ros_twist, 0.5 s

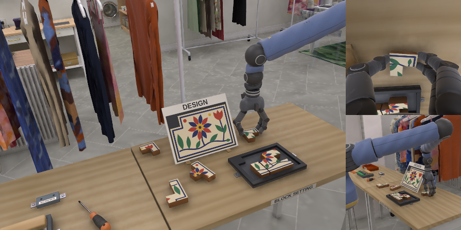R 744 -329 33, 0 0 -100, -48 -88 0, 66, tips 0 -44 176, 15 44 178, -15 44 178. Base. Camera 103 671 764, 67 -57 -48, -67 -73 -8

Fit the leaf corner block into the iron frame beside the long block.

twist: {linear: {x: -0.033, y: 0.009, z: 0.100}, angular: {x: -0.01, y: -0.01, z: -0.20}}
gripper: {position: 0.051}
thumb: {thumb_x: 0.000, thumb_y: 0.000, thumb_z: 0.000}
index: {index_x: 0.000, index_y: 0.000, index_z: 0.000}
middle: {middle_x: 0.000, middle_y: 0.000, middle_z: 0.000}
cmd_vel: {linear: {x: 0.000, y: 0.000}, angular: {z: 0.000}}
